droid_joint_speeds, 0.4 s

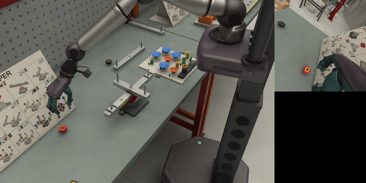R joints -20 76 24 53 5 26 -50, 625 424 102, 0 0 -100, 39 92 0, 46, tips 15 17 124, 24 77 126, 6 78 125, -10 41 66, -21 39 59. Torso joints 864. Base. Camera 43 1104 909, 27 -71 -65, -94 -35 0

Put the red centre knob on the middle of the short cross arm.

[0.03, -0.01, 0.02, 0.02, 0.00, 0.00, -0.03, 0.52, 0.000, 0.000, 0.000, 0.000, 0.000, 0.000, 0.000, 0.000, 0.000, 0.000, 0.000, 0.000, 0.000, 0.000, 0.000, 0.000, -0.020, 0.107, 0.000]
